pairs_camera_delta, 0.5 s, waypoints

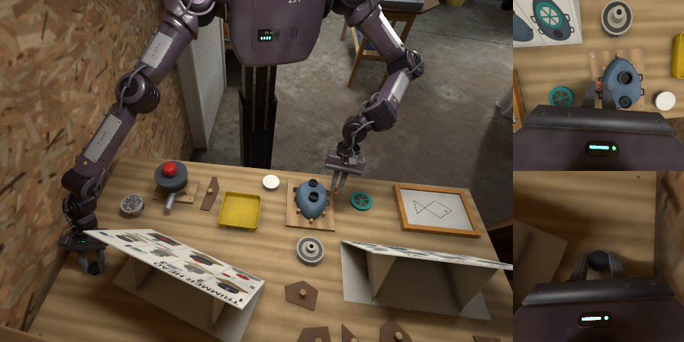R -496 293 878, 1 95 32, -100 3 -6, 38. L 262 54 946, -11 84 53, -96 -22 15, 11. Base. Camera 902, 3 -62 -78

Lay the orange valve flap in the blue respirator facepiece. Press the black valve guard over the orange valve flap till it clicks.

R: position x=+0 y=+0 z=-1 rotation rx=+0.2 ry=+0.3 rz=+0.4 grip=-15 | L: position x=-48 y=-57 z=+43 rotation rx=+0.6 ry=-3.5 rz=-4.2 grip=-11 | base forward=+0 left=+0 turn_left=+0.0
